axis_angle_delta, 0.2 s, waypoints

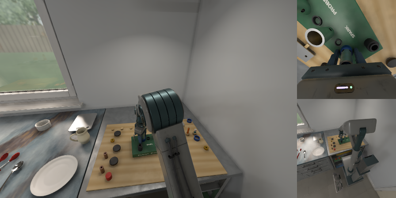R 537 102 958, 1 0 -100, -84 55 0, 49. Base. Camera 14 137 1538, 87 -13 -48, -14 -99 0

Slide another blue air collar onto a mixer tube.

position: 0.0 -0.1 2.7; rotation: 0.42 -0.82 -0.37 0.1
base: 0.0 0.0 0.0
